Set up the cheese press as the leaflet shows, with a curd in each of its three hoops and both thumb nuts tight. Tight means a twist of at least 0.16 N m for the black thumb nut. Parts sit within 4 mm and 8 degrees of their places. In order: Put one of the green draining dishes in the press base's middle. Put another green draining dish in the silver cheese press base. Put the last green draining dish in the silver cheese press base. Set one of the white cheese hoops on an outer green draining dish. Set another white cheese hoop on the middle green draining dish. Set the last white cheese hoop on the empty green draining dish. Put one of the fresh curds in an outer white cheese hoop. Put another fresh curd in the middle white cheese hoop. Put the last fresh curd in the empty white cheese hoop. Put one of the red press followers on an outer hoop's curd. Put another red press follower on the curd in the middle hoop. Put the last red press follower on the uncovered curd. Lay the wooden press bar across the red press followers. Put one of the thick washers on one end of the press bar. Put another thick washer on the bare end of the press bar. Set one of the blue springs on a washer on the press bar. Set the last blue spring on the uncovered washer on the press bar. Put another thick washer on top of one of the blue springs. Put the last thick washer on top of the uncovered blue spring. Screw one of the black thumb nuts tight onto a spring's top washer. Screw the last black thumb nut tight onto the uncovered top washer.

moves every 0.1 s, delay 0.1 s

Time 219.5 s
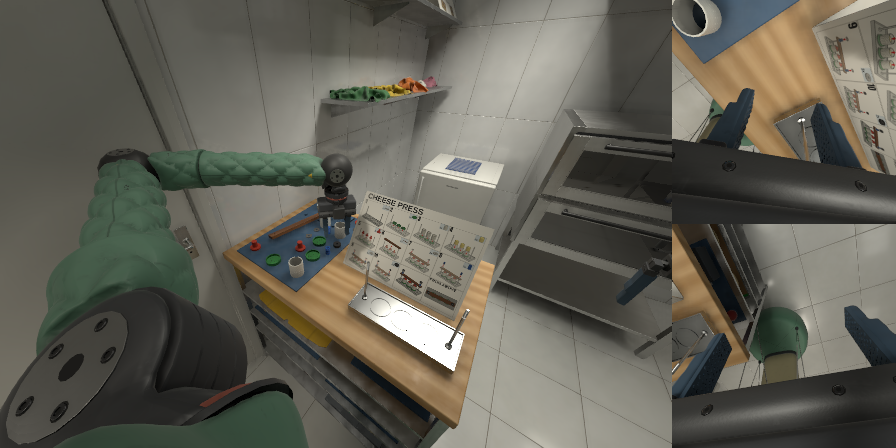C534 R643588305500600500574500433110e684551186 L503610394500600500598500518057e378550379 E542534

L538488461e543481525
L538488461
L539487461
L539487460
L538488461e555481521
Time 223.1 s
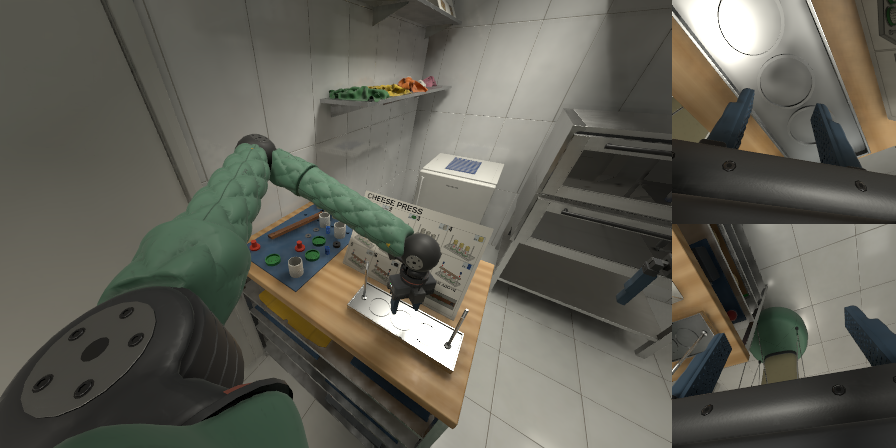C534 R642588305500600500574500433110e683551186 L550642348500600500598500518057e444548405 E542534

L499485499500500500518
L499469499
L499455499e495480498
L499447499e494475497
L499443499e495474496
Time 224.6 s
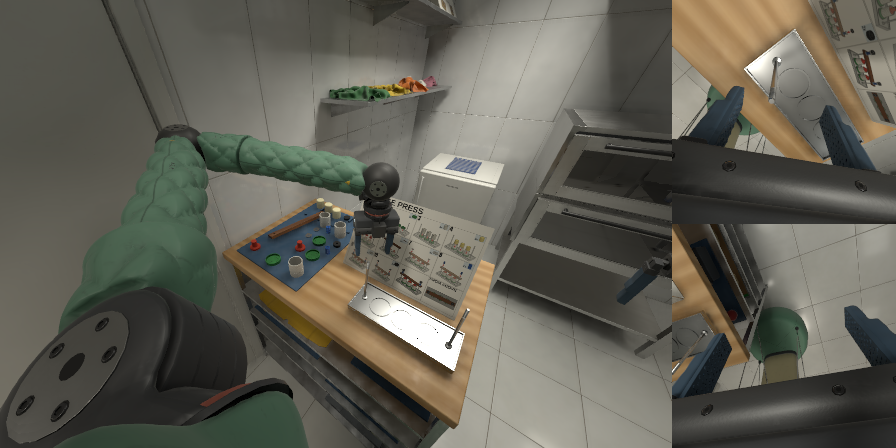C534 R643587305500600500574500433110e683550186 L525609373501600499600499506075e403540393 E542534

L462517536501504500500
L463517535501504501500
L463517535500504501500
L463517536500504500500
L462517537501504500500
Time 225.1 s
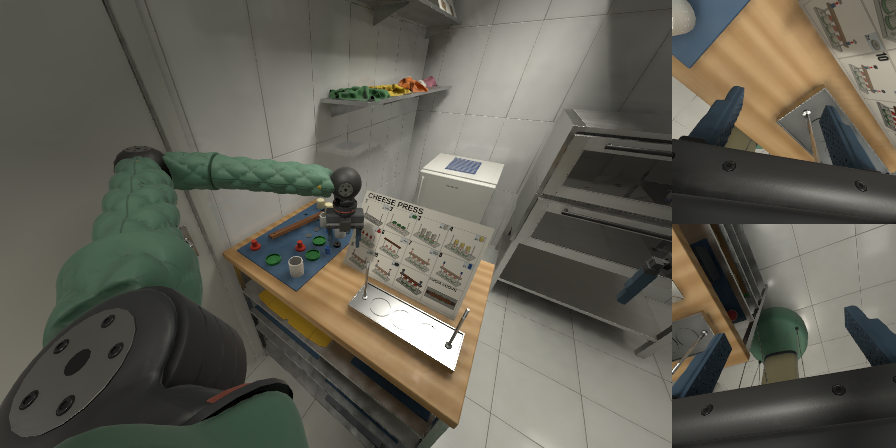C534 R643587305500600500574500433110e683551187 L505619393500600499600500499075e382550382 E542534

L462517536501505500500
L463517535501505500500
L463517536501504500500
L464518535500504500500
L468525531500504501500
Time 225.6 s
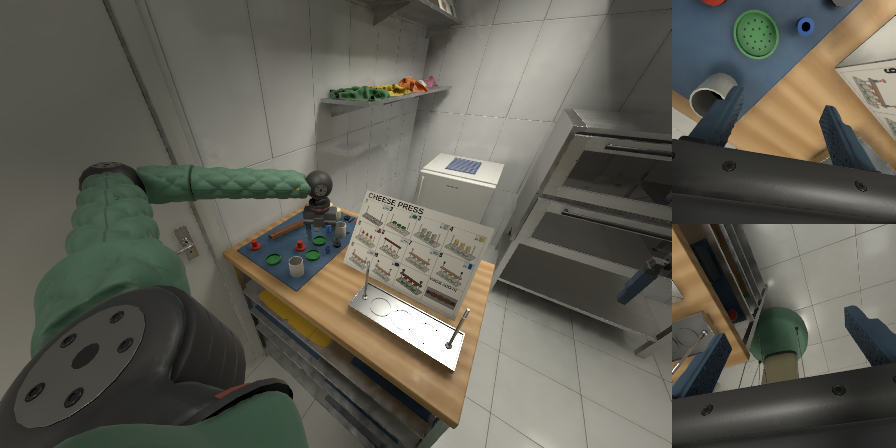C534 R643587305500600500574500433110e684551186 L486629412501600500600499490075e368556371 E542534

L476530523501503501500
L487528512
L495522503
L500510499
L500502498
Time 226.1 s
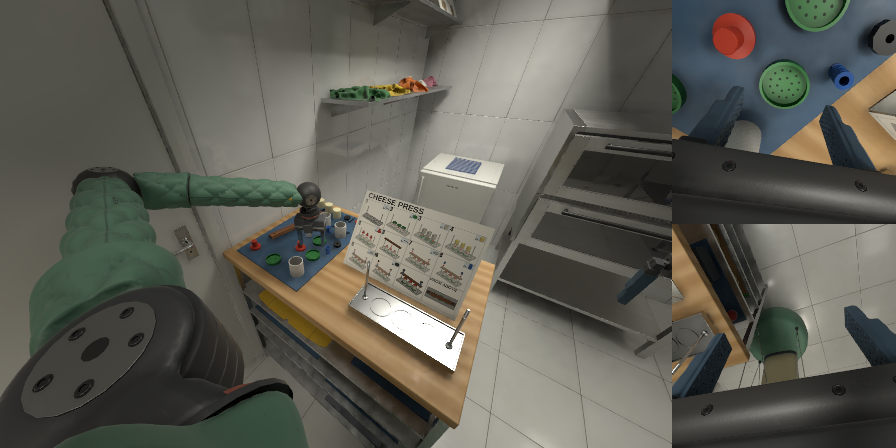C534 R643587305500600500574500433110e684551186 L477643421500600500599500487075e365558368 E542534

hold
hold
hold
hold
L501498499
L501497498
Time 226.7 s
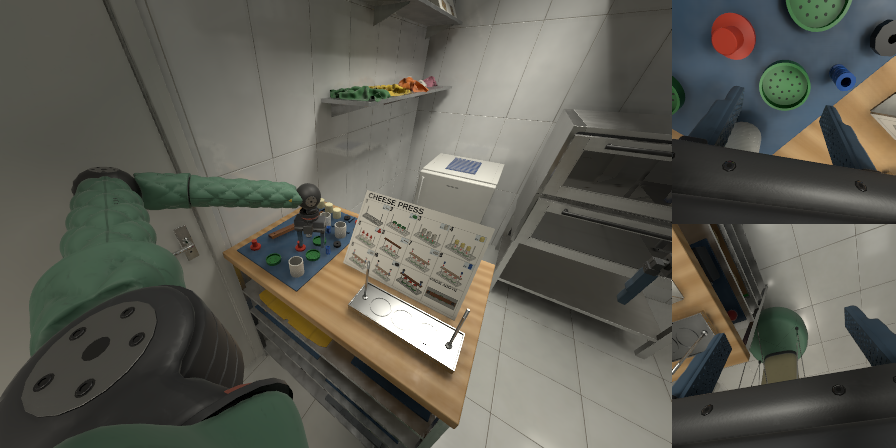C534 R643587305500600500574500433110e684551186 L477643421500600500599500487075e365558369 E542534

L501497498
hold
hold
hold
L499508498
L499517498
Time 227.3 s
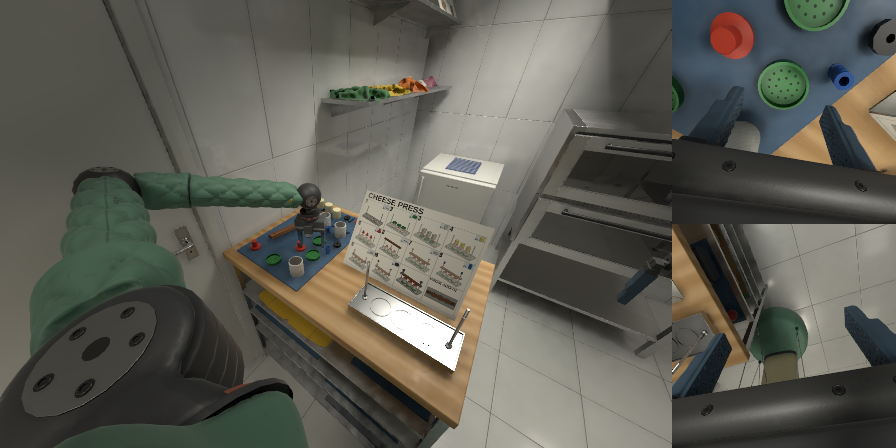C534 R643587305500600500574500433110e684551186 L477643421500600500599500487075e366558369 E542534

L500523498e510499510
L500523498e511498510
L500519498e510499510
L500513498e508500508
L500505499e506500506
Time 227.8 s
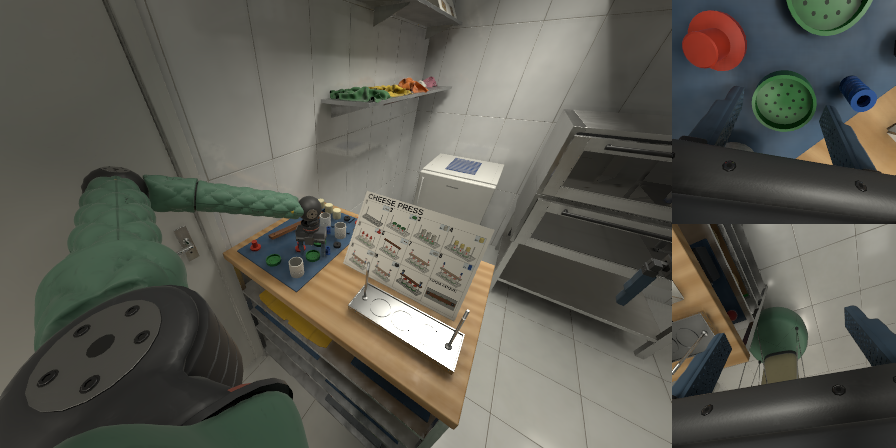C534 R643588305500600500574500433110e684551186 L477656421500600500599500487075e368559371 E542534

Le505500505
hold
L500498498500500500482
hold
L500498499
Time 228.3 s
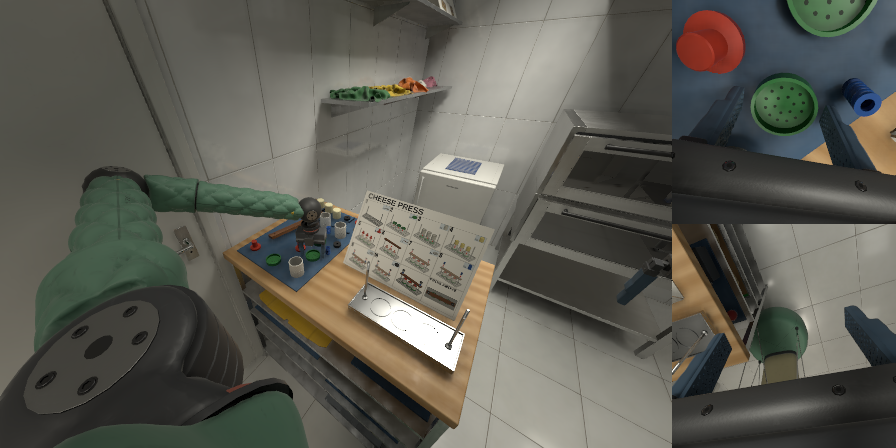C534 R643588305500600500574500433110e684551186 L477656421500600500599500487071e368559371 E542534

hold
hold
L500498498500500500496
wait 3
L500485499
L500471499
L500457498
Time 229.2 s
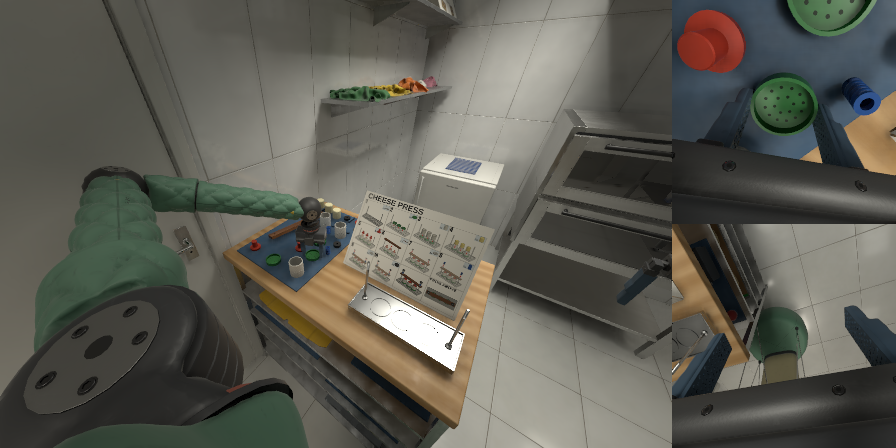C534 R643588305500600500574500433110e684551186 L477655421500600500599500487059e368559371 E542534

L502448496
L508446490
L515449484
L524458475
L531466469
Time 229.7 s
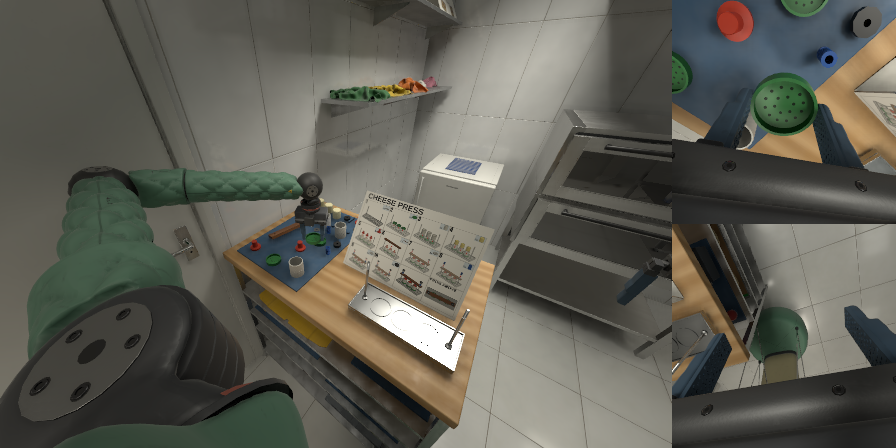C534 R643588305500600500574500433110e684551186 L481630417500600500599500487059e365557368 E542534

Re499501505 L536474464e523489520
L537479463e526486521
L537481461e528486523
L537482460e531486524
L537482461e535485525
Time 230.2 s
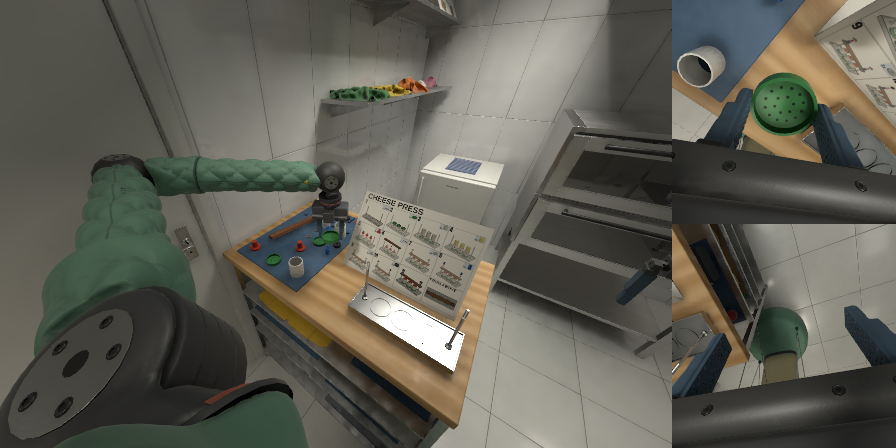C534 R643588305500600500574500433110e684551186 L498617400500600500599500487059e374552376 E542534

L537481461e537483525
L537482461e542483525
L538481461e544483525
L538481461e547481524
L538481461e551479522
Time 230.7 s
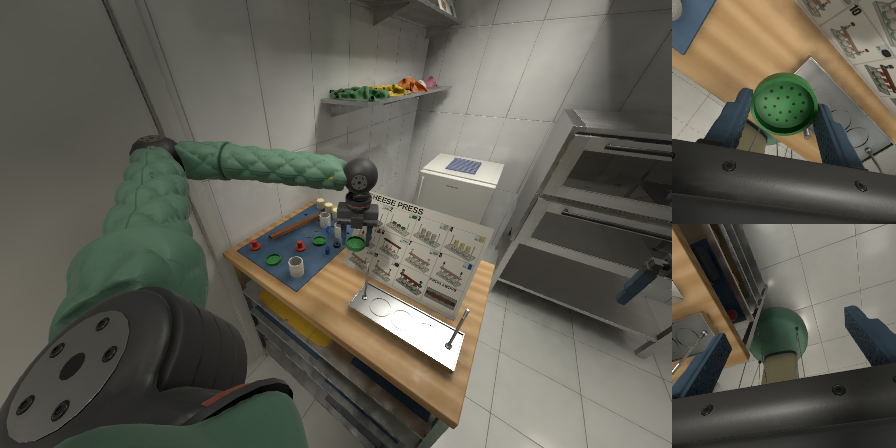C534 R643588305500600500574500433110e683551187 L518608380500600500599500487059e392544388 E542534

L537482461e553479520
L537482461e554482519
L538484461e557481517
L538489460e560482515
L534505464e556491513
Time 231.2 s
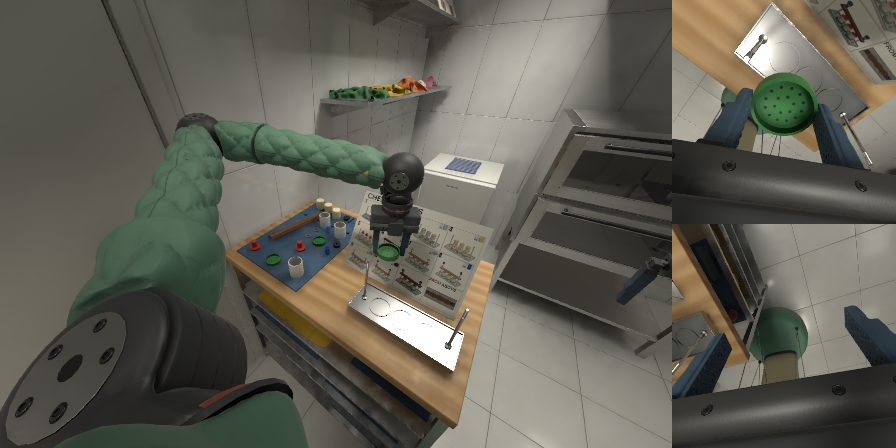C534 R643588305500600500574500433110e683551187 L538599360500600500599500487059e418533397 E542534

L528523470e552501511
L517540482e535514510
L507551492e524524508
L500555498500500499500e513530507
L497554500e511527505
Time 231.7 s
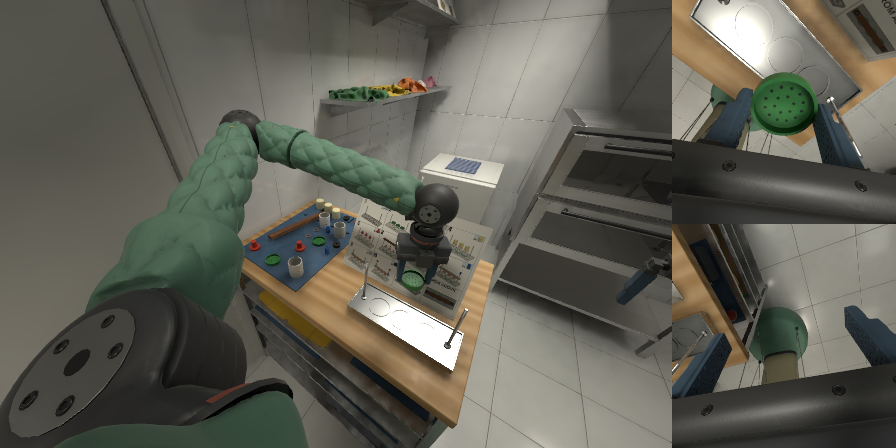C534 R642588305500600500574500433110e682551187 L550614348499600500599501487059e439535403 E542534

L498552500e511525505
L499549499
L499537499
L499525499
L499512499
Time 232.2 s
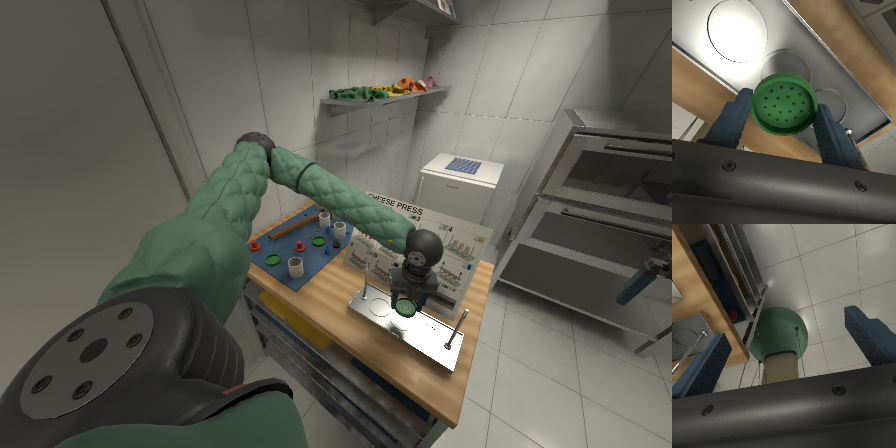C534 R642588305500600500574500433110e683551186 L550640347500600500599500487059e444548404 E542534

hold
hold
hold
hold
hold
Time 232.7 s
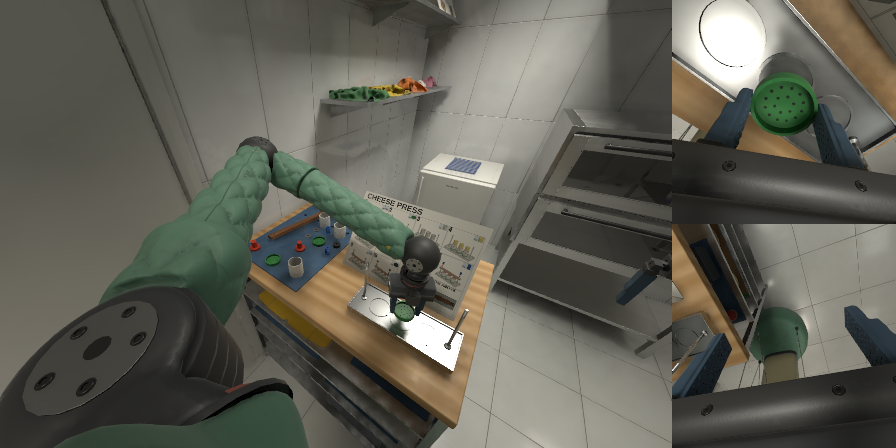C534 R642588305500600500574500433110e683551186 L550644347500600500599500487059e444550405 E542534

L499499500
hold
L498499500
hold
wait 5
L500509500
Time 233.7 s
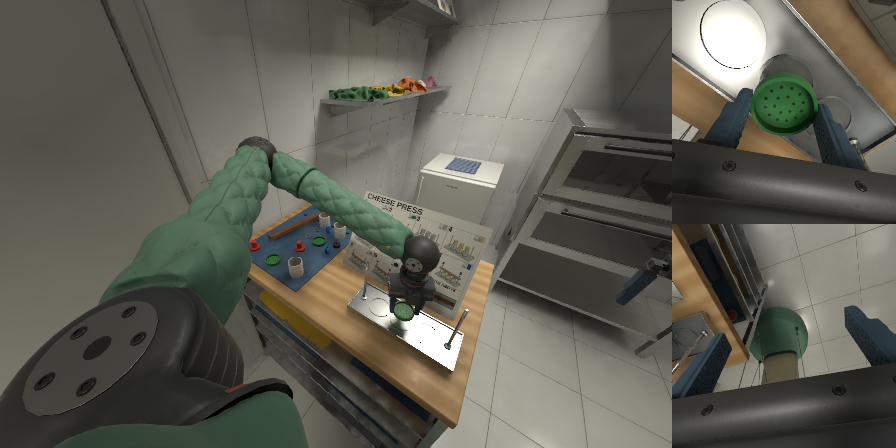C534 R642588305500600500574500433110e683551186 L549644348500600500599500487059e444550405 E542534

L501518501e510509501
L500519501e509508501
L500514500
L499509499
L500505499
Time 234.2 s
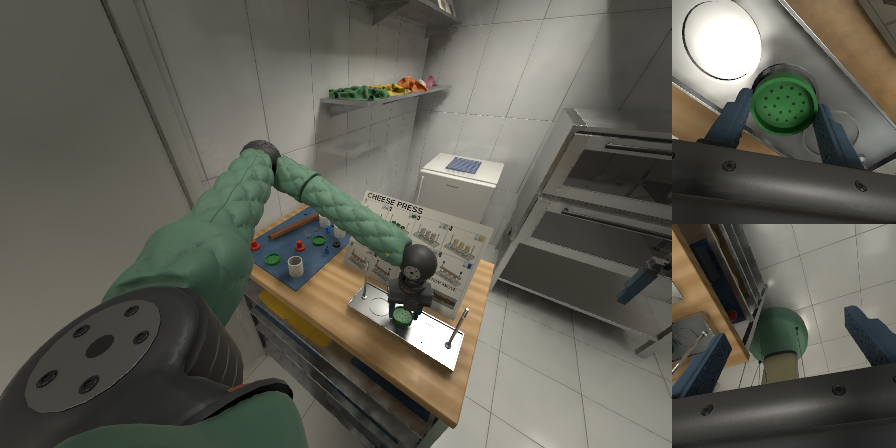C534 R642587305500600500574500433110e683551186 L550651348500600500599500487059e446552405 E542534

L499504499
L499504499
hold
hold
hold
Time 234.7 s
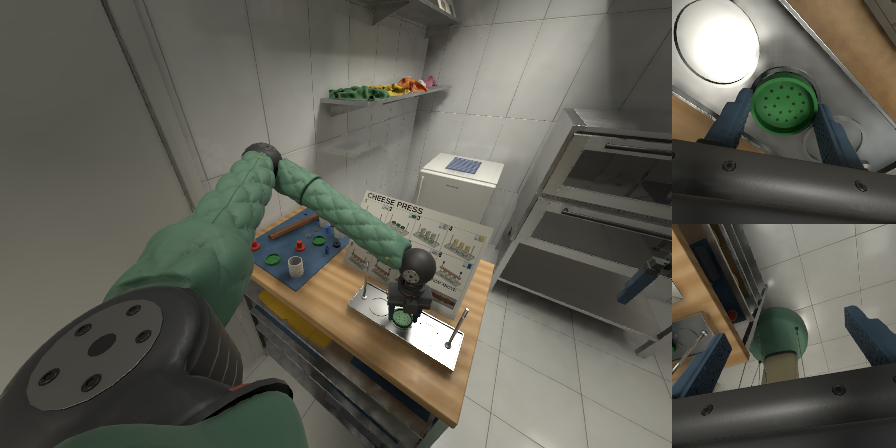C534 R642587305500600500574500433110e683551186 L550653348500600500599500487059e446554405 E542534

L499499500500500500511
hold
L499499499
hold
hold
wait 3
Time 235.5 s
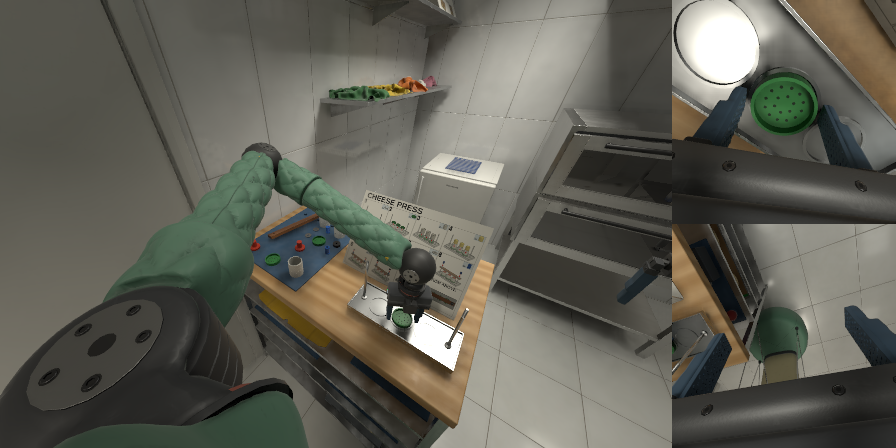C534 R642587305500600500574500433110e683551186 L550653348500600500599500487070e446554405 E542534

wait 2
L499485499500500500504
L499470499
L499456500e494478499
L499448499e495474498
L500443499e492473498
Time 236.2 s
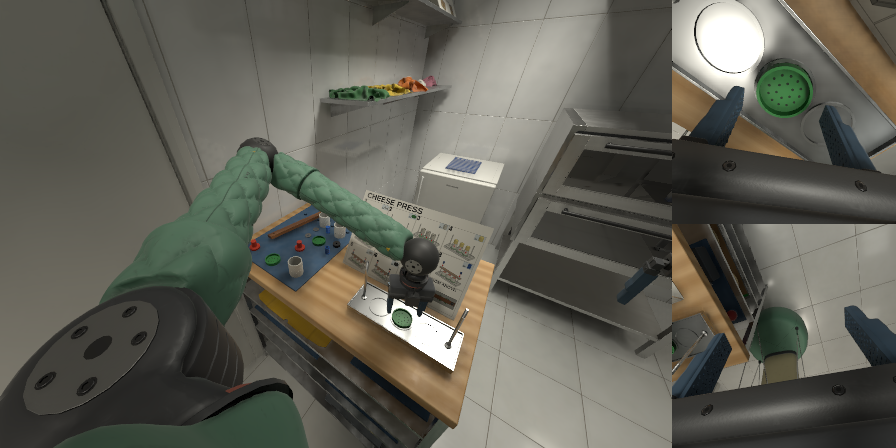C534 R642587305500600500574500433110e683551186 L550643348500600500599500487074e444549404 E542534

L499443499e493475497
L499442500e494475496
L497445502e491477496
L490452512e481482494
L482461523
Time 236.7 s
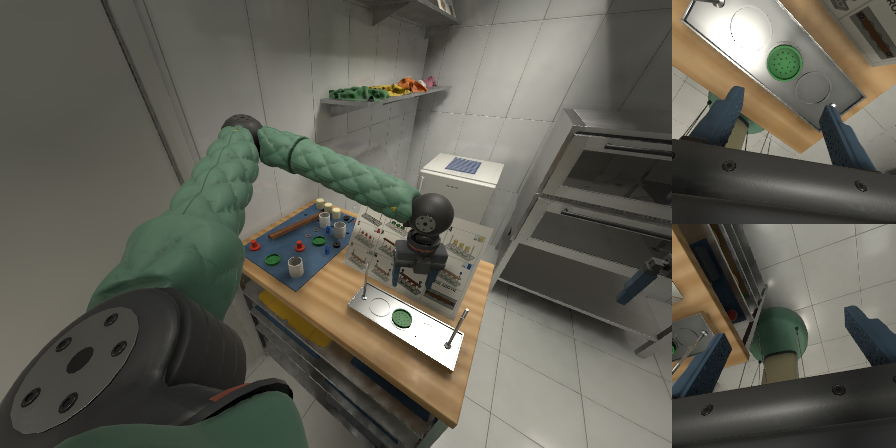C534 R642588305500600500574500433110e683551187 L549614349500600500599500487074e438535402 E542534

L474480534
L469497542
L467510545
L467515544e459516489
L469516542e464515489
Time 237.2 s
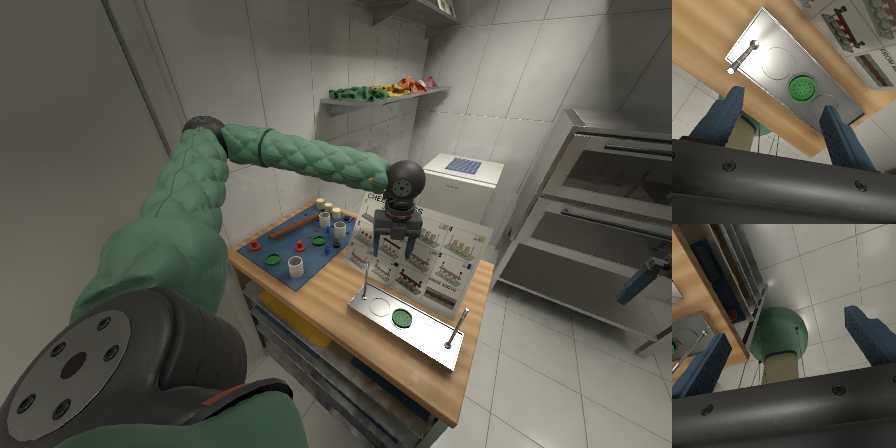C534 R642588305500600500574500433110e683551187 L537606367500600500599500487074e415537397 E542534

L469515542e466514488
L469515542e469513488
L469515542
L469515542
L469515542
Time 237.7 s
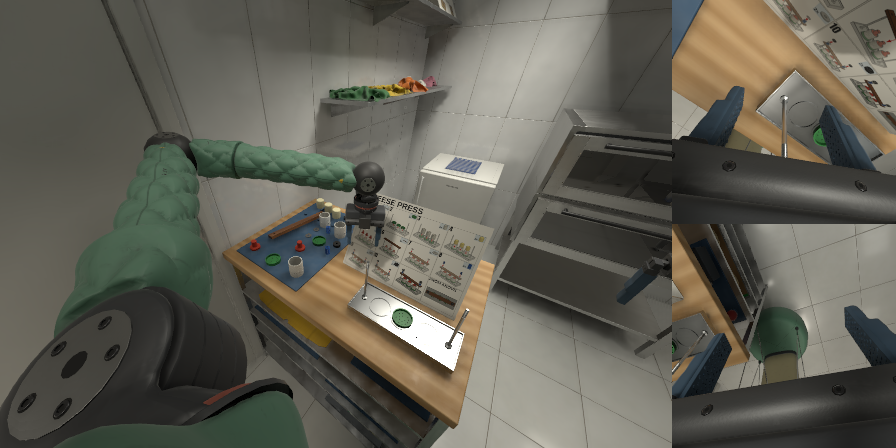C534 R643587305500600500574500433110e683551187 L520614390500600499599500487074e394545389 E542534

L469515543
L470514541
L469514541e487504492
L469514542
L470514542
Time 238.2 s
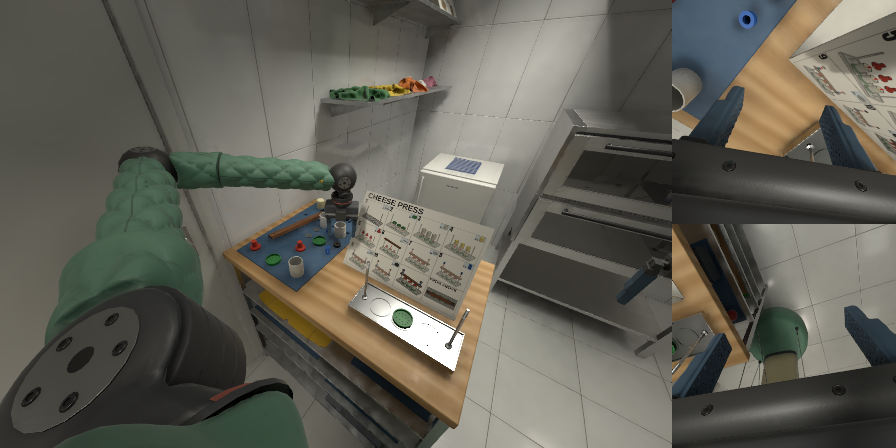C534 R643588305500600500574500433110e683551186 L504623413500600499599500487074e382551382 E542534

L469515542
L469514542
L470516541
L474522535
L480529527
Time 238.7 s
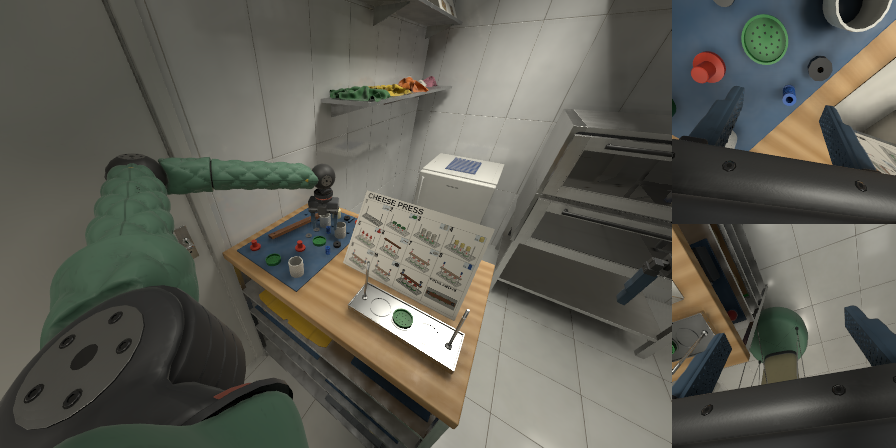C534 R643588305500600500574500433110e684551186 L488632436500600499599500487074e377554378 E542534

L489528514e511500506
L496521504
L500510499
hold
hold
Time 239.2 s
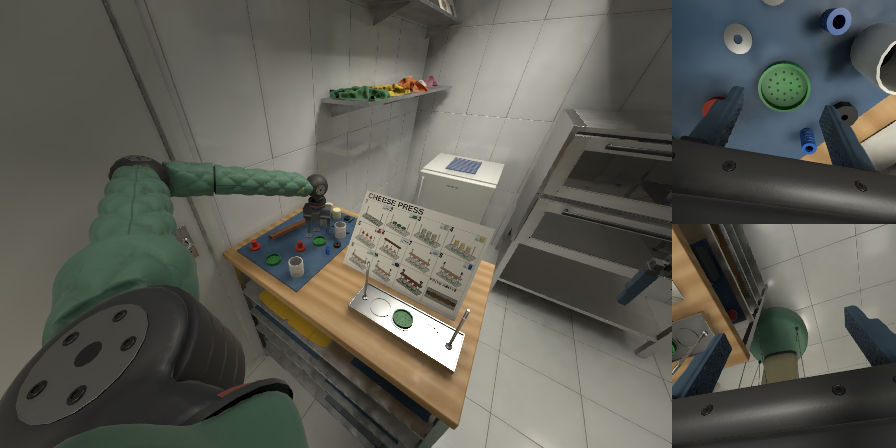C534 R643588305500600500574500433110e684551186 L482645444500600500599500487074e378555379 E542534

hold
hold
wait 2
L501497498
hold
hold
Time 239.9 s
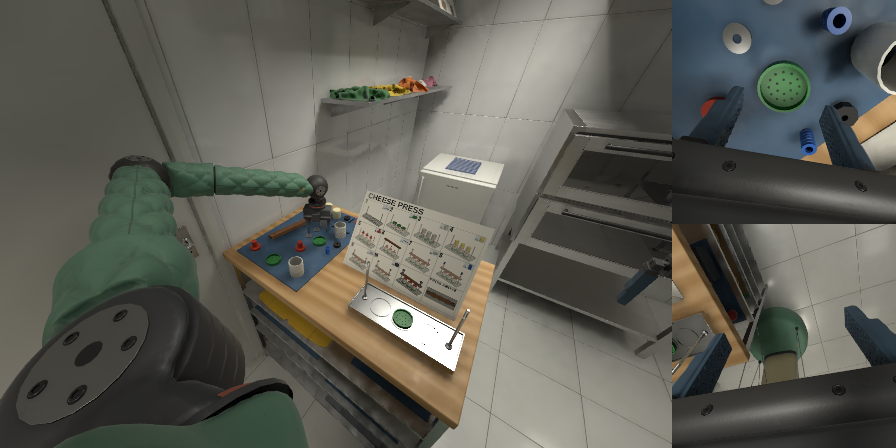C534 R643588305500600500574500433110e684551186 L483645444500600500599500487074e378555379 E542534

hold
L500507499
L500515499
L499520498
L499520498
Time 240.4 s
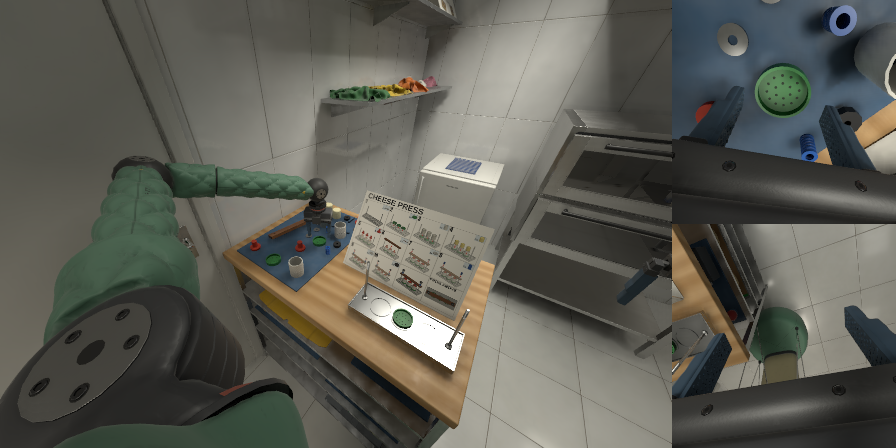C534 R643588305500600500574500433110e684551186 L483649444500600500599500487074e379555380 E542534

L500516498
L500510499
L500504499
L500500498
L500498498
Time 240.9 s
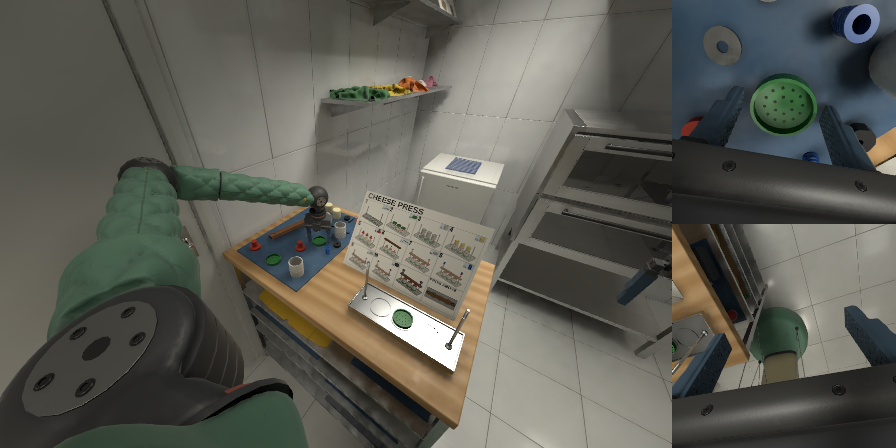C534 R643588305500600500574500433110e684551186 L483656444500600500599500487074e381557381 E542534

L500498498500500500482
hold
L500498499
hold
hold
L500498498500500500496
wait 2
L500484499
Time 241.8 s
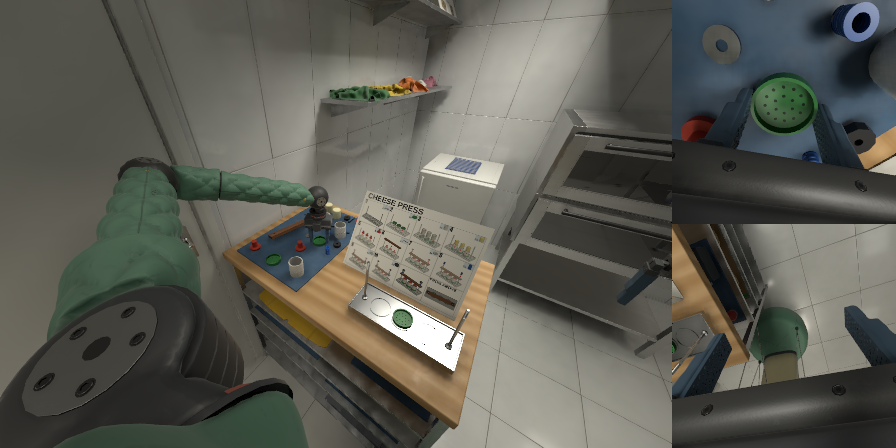C534 R643588305500600500574500433110e684551186 L483656443500600500599500487059e381557381 E542534

L500469499
L500455499
L499446498e498492497
L500441498e498490498
L502442496e500491500
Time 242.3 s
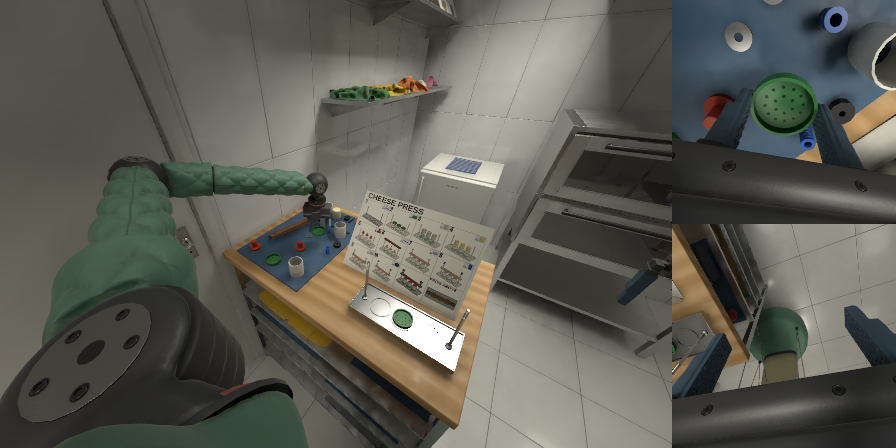C534 R643588305500600500574500433110e684551186 L483640443500600500599500487059e377555378 E542534

L510445491500499500500e506491504
L519454483500498500500
L531471474500498500500
L539488467500498500500
L544500463500498500500
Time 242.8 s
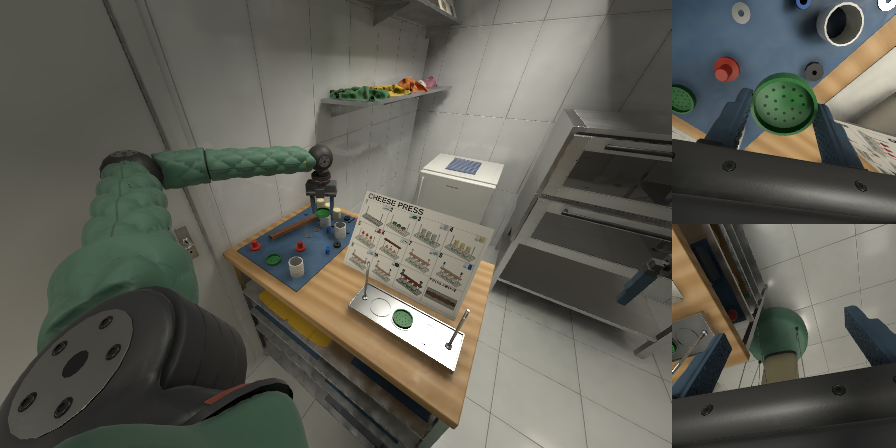C534 R643588305500600500574500433110e684551186 L490616437501600500599499489059e377551378 E542534

L544507462500497500500e531491520
L543510462e535490521
L542509462500498500500
L542509460500498500500
L540509459499498500500
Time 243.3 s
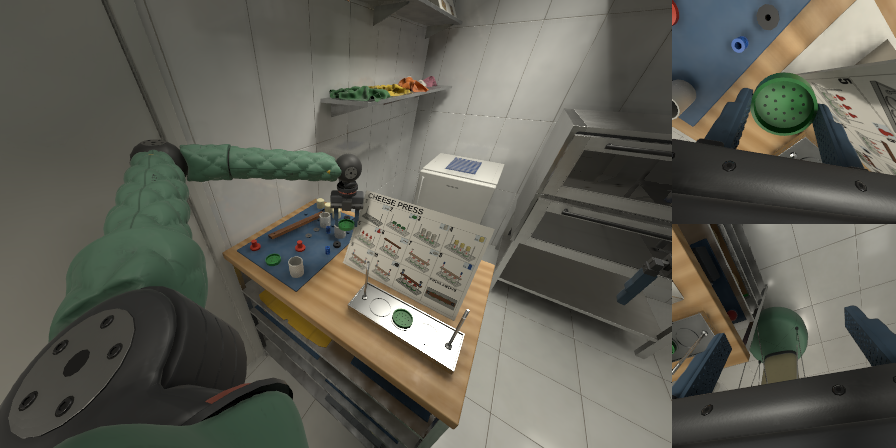C534 R643588305500600500574500433110e683551186 L513619418500600501600500493059e390547387 E542534

L538509458499498499500e538494518
L538510456500497499500
L535509456
L534509454500498500500
L532510452500498500500e546497516
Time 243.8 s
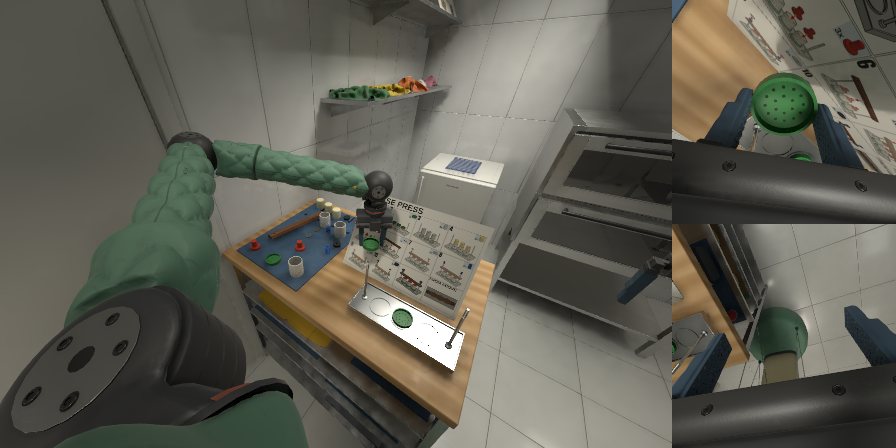C534 R643587305500600500574500433110e683551186 L533624397500600500600500498059e408545395 E542534

L530510452500498500500e547496514
L529509450500498499500e546499513
L527509450500497500500e546503512
L525508449e550503510
L524511447499498500500e551504509
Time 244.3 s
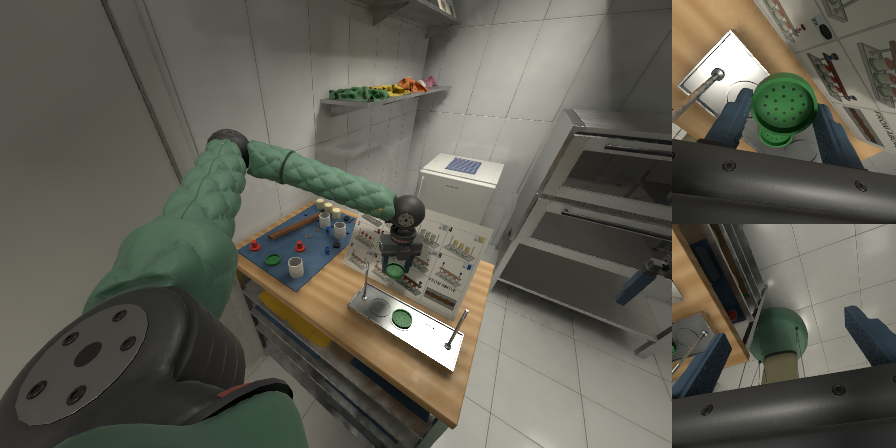C534 R642588305500600500574500433110e683551186 L548631372500600501600500502059e430544402 E542534

L524509449499498499500e553504506
L524510449500497499500e554506505
L522512449500498500500e556509503
L520511455500498500500e554509500
L514514469
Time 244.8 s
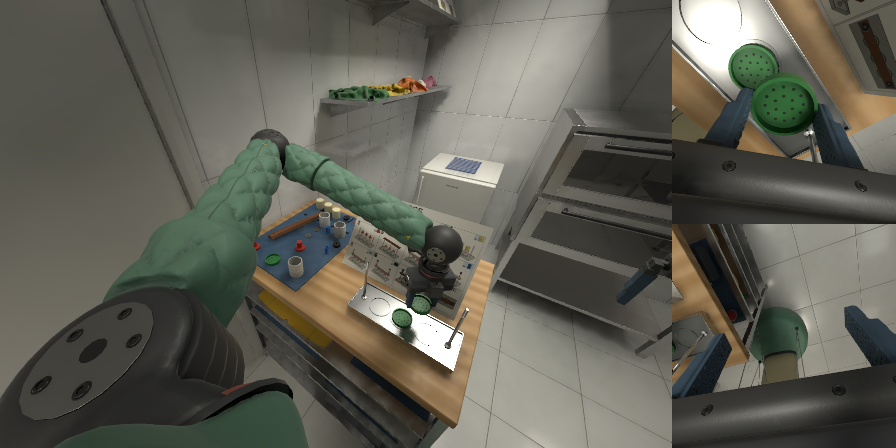C534 R642588305500600500574500433110e683551186 L561637345500600501600500506059e456546405 E542534

L505517486
L499511496
hold
hold
L499499500
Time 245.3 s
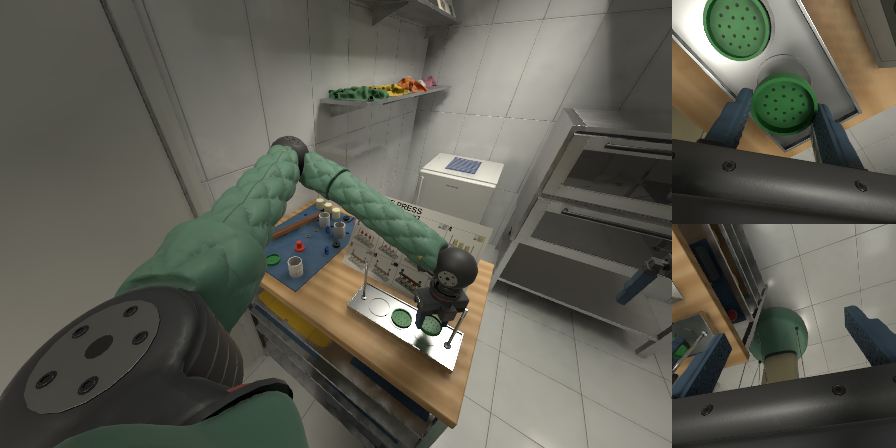C534 R642588305500600500574500433110e682551186 L565643337500600500600500507059e466550405 E542534

hold
hold
L499499501
L498499501
hold
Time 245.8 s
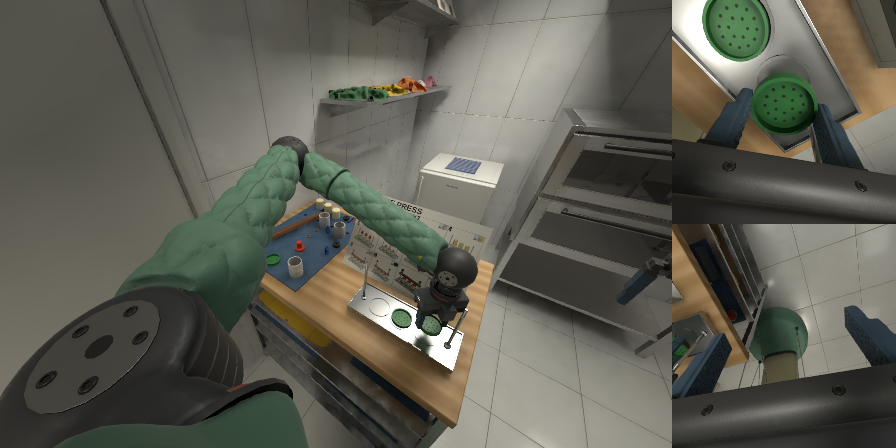C534 R642588305500600500574500433110e682551187 L565643337500600500600500507059e466550405 E542534

L498499500
hold
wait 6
L498499499
hold
hold
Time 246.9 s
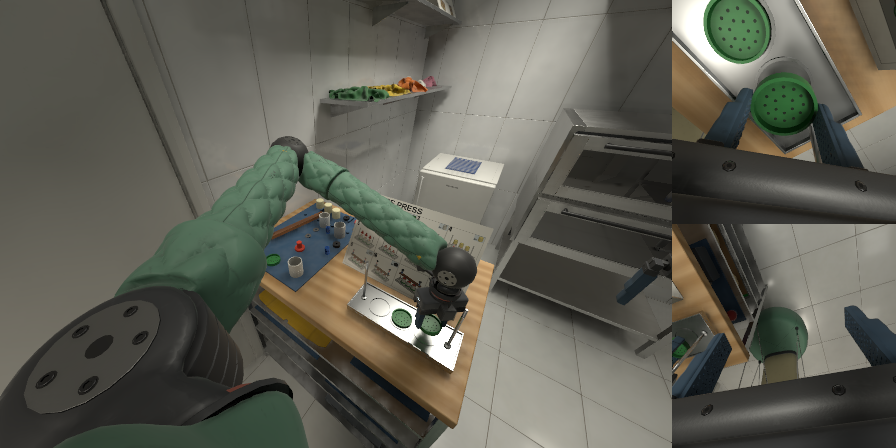C534 R642588305500600500574500433110e682551186 L564643337500600500600500507059e465550405 E542534

hold
L499508499
L499518499
L499520500
L499515500e505510500
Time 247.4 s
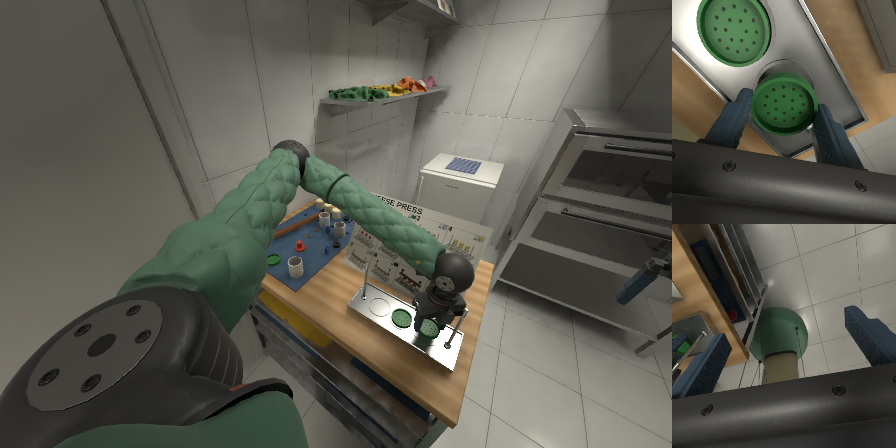C534 R642588305500600500574500433110e682551187 L564649337500600500600500507059e466552405 E542534

L499509499e505504500
L499506499
L498504499
L499502500
L499502500
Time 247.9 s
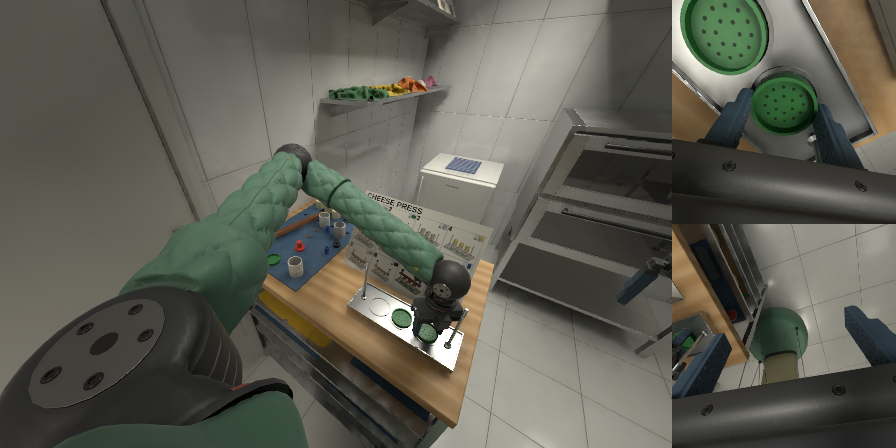C534 R642588305500600500574500433110e682551186 L564653337500600500600500507059e467555405 E542534

hold
hold
hold
L499499499500500500511
hold
hold
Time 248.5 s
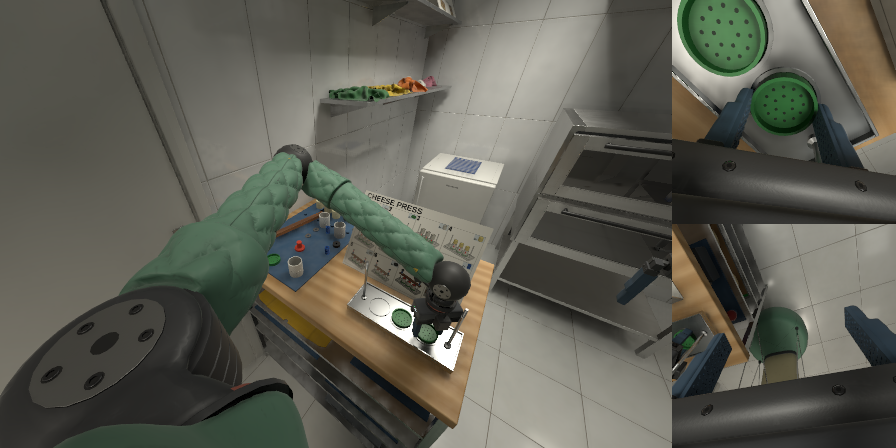C534 R642588305500600500574500433110e682551186 L565654337500600500600500507061e468555405 E542534

L498499500
hold
hold
hold
L499484500500500500505
L498469500
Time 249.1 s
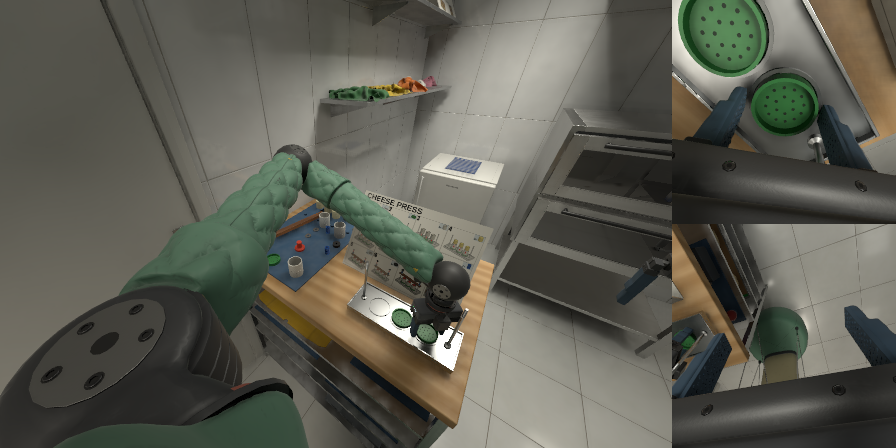C534 R642588305500600500574500433110e682551186 L564654337500600500600500507070e468555405 E542534

L494456501e489478500
L487451503e480475500
L473456509e462478500
L459467514e446485499
L449482518e438495496
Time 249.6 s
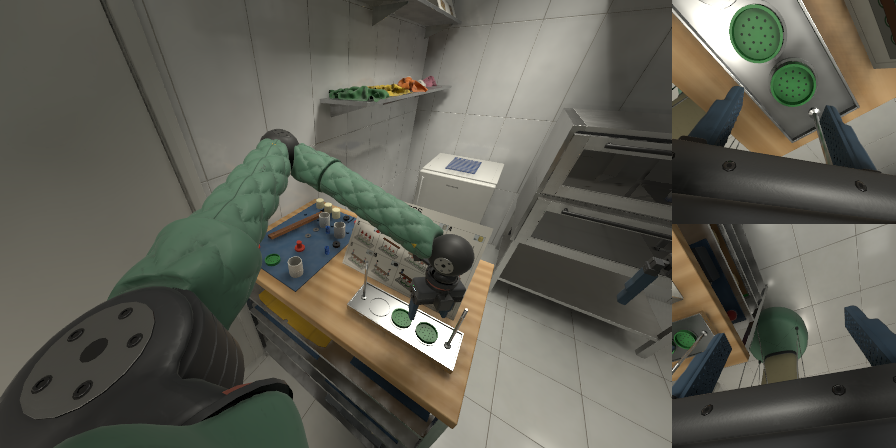C534 R642588305500600500574500433110e682551186 L559633339500600500600500507075e457544405 E542534

L445492520e433503493
L446499519e433508490
L445501519e431510485
L446500519e430510481
L447499520e432512476
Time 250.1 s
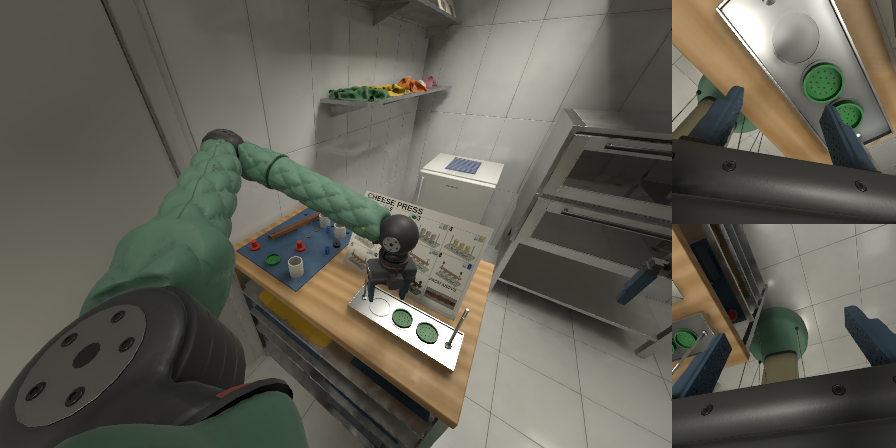C534 R642587305500600500574500433110e683551186 L532629349500600500600500507075e420545400 E542534

L446499521e430513471
L448500522e434513468
L449499525
L451500526
L451500527
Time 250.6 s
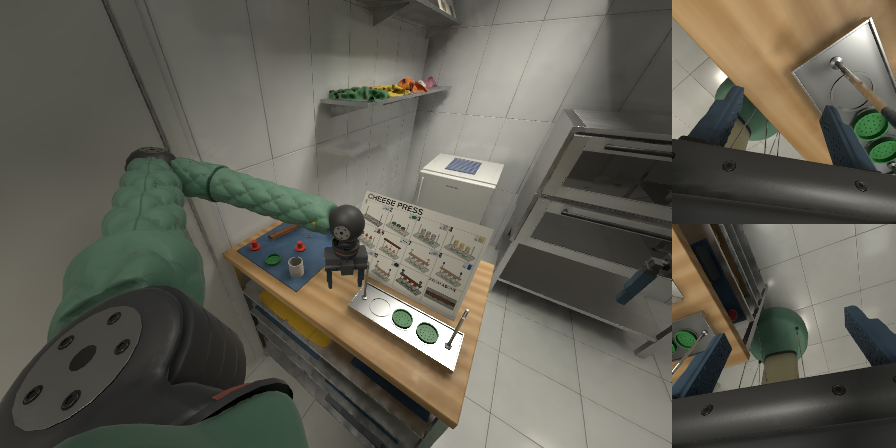C534 R643588305500600500574500433110e683551187 L505630361500600500600500507075e382552382 E542534

L453499528
L454499530
L455499531e465515462
L455499534e469516464
L457499535
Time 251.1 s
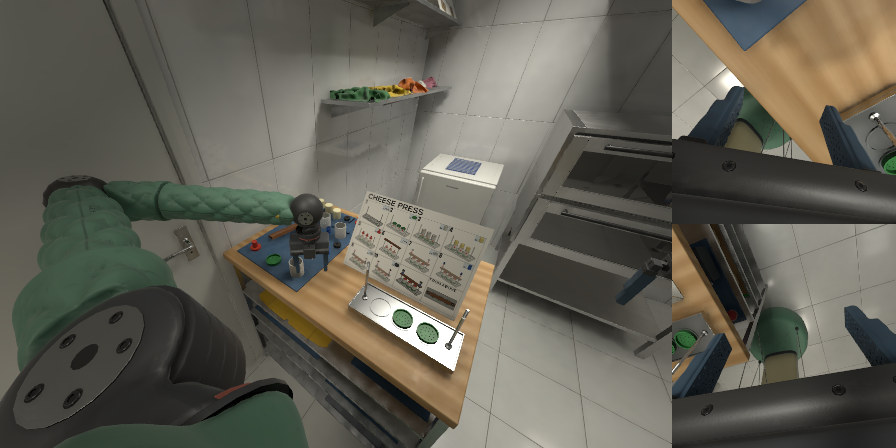C534 R643588305500600500574500433110e684551187 L480630378500600500600500507075e355561358 E542534

L457498537
L458498536e486507478
L459499537e488509481
L458499538
L459501537
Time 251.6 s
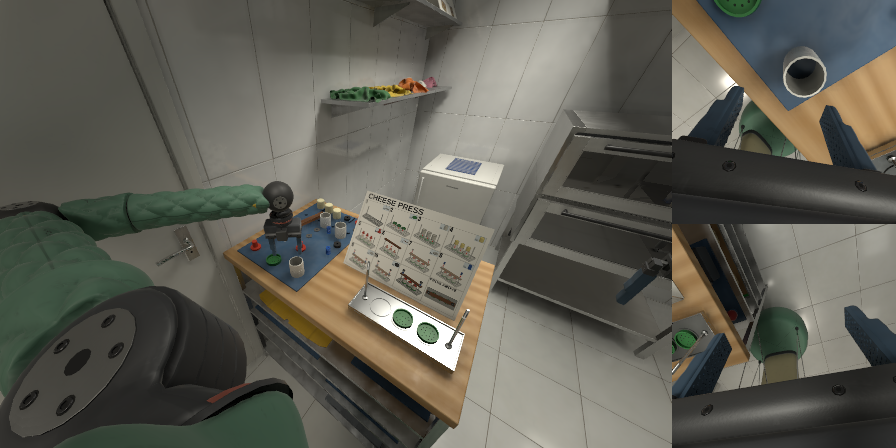C534 R643588305500600500574500433110e684551187 L457630398500600500600500507075e344568341 E542534

L460505536e495501492
L469519528e499502498
L479532518e502498504
L489532509e503495507
L497524502e504498508
